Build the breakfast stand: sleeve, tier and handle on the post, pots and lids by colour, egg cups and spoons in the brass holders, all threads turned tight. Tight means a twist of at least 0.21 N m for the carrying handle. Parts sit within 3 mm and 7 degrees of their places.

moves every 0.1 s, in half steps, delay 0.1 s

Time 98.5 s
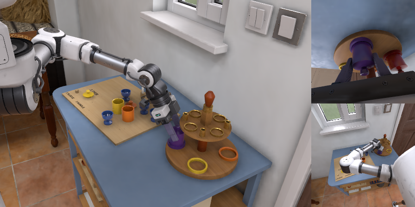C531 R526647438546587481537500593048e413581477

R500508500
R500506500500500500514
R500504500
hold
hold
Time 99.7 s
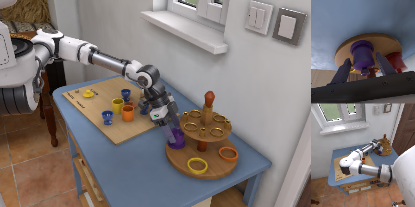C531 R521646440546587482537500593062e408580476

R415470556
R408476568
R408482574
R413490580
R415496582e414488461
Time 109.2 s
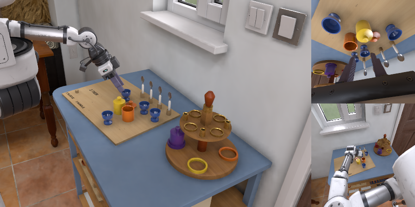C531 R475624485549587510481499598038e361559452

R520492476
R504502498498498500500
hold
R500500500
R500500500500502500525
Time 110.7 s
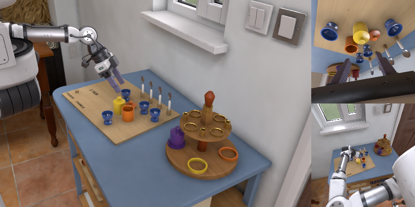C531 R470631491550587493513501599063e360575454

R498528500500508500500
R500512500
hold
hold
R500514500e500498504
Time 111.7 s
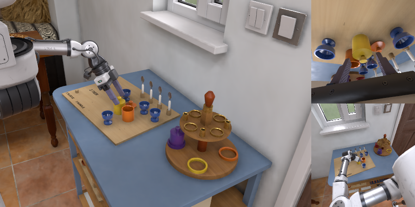C531 R470646491549587491518500598063e361583455

R500526500
R500512500
hold
R500504500
hold
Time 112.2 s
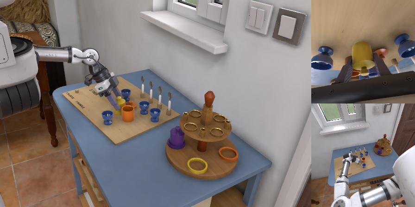C531 R470650491549586491518500598048e361584455

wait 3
R500476500500494502500
R500446502500490502500
R500410502502484500500
R502392500500480500500e491432491
R515390487500478500500e497420492
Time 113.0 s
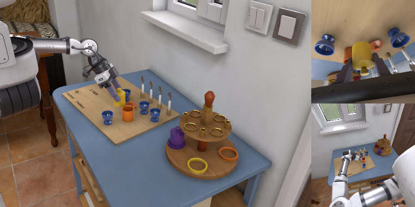C531 R470635491549587497507500600048e359575454

R531398469500478500500e506422495
R550418449500478498500e518424500
R564438434500476498500
R576460425500476500500
R577474419498476500500
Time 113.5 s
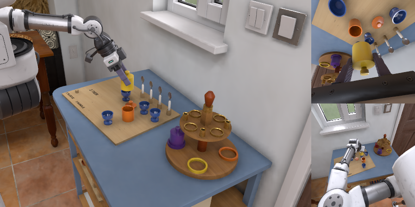C531 R483615478549587507486499599048e366555455

R575486417498476498500e567466532
R573494413500476498500e576498543
R568502410500476500500e585508549
R564510406500476500500e598498545
R556520403500476500500e607512547
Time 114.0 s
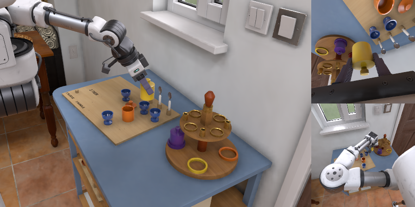C531 R502614455547587517466500594048e387550466

R549528401498476498500e622518539
R543536402498476498500
R539542402500476500500
R533546401500476500500
R531550403498476500500e660514492
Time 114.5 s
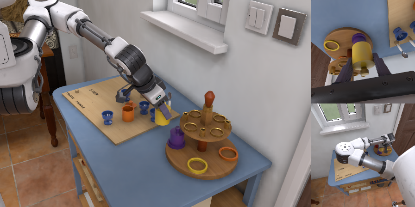C531 R513623432543587526449500586048e414553473

R536552404498476500500e665520477
R542554410500476500500e665530463
R553556419500476500500e656546452
R565554436500476500500e632550450
R576546473500478500500e591542460
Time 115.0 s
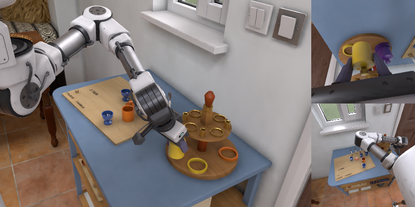C531 R526638408535587535430500571048e463563464

R577536507500482498500e554532471
R562522521498488498500e525520486
R542512516498494500500e513510491
R521504510500498500500
hold
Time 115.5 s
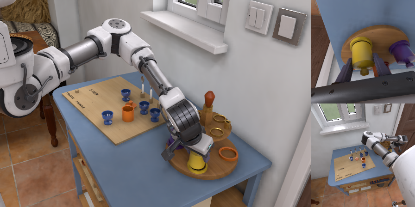C531 R540645411532587538423500564048e472568460

hold
R500498500
R500500500500498500500
R500504502
R500506502
R500508502
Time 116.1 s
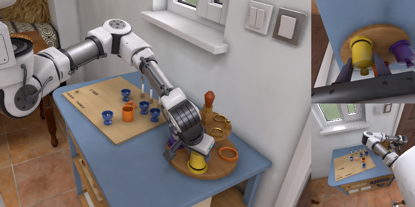C531 R540645411532587539422500563048e472568460

R500508500
R500508500
R500508500
R500508500
R500508500500500500514
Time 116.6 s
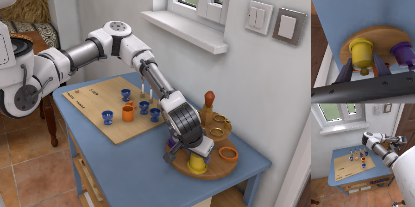C531 R540647411532587539422500563048e472570460

hold
R500502498
hold
hold
hold
R489478489
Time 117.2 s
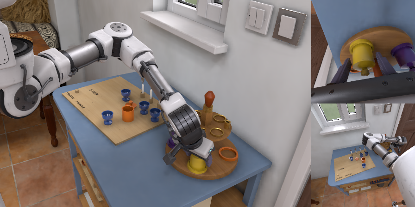C531 R540648411532587539422500563062e472570460

R478454478500496500468e500474498
R461428471500492500500e498460496
R450414476500488500500e490454499
R436414498500486500500e469450511
R430424526500486500500e444454525
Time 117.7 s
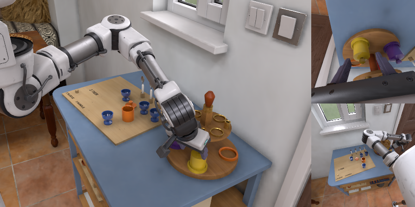C531 R531633406530587540419501558051e469561460

R429448561500486500500e415468542
R433474586500486502500e396482549
R443496601500486502500e388494548
R449506607500486500500e383498541
R451512607500486500500e384502532
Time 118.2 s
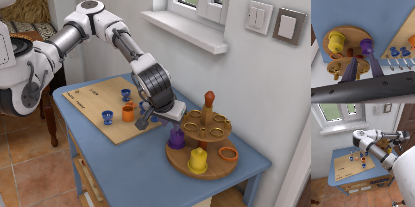C531 R515624425524587543412501548030e443556471

R453512607502486500500e388504524
R453514607502488500500e389508516
R453514607500488502500e394506507
R453512607500486502500e396504503
R453512607500486500500e407506494
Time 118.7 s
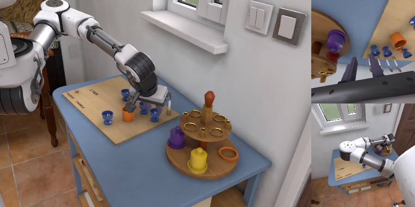C531 R502627452519587546407500537030e414557474

R453512607500486500500e411506492
R453512607500486500500e417508489
R453514607502486500500e430506486
R453520607502486500500e439512487
R455526602500486500500e447514489
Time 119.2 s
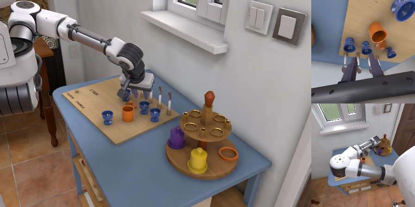C531 R490631480513587548403500526030e394560471

R457536598500488500500e459522492
R463552582500488500500e472530497
R473560563502490500500
R485556535500492500500
R493540515
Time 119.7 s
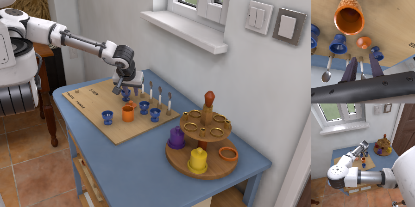C531 R480643501508587549401500515030e388568470

R498522502
hold
hold
hold
R500510500
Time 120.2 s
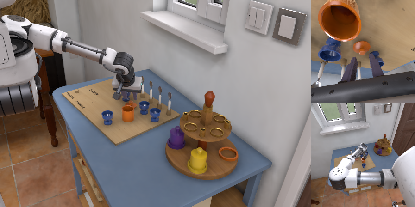C531 R479647502507587549401500514030e388570471

R500522500
R500530500e508512503
R500528500502500500478
R500520500
R502510500
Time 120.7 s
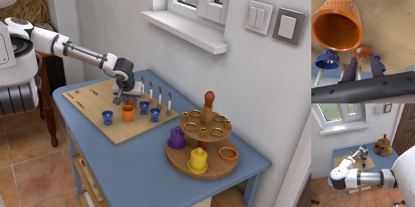C531 R479653502507586550401500514025e389573471

R500504500
hold
hold
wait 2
R500476498498492500500
R498446496498484500500
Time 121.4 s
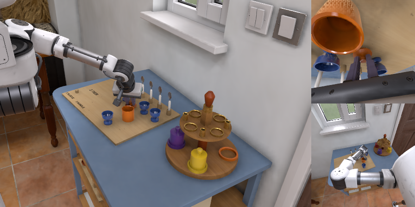C531 R479652502507587550401501512016e389573471

R496418482500474500500e510454499
R495408462500466500500e522448500
R498422430500460500500e537460505
R498450408500460500500e543476508
R496488410500462502500
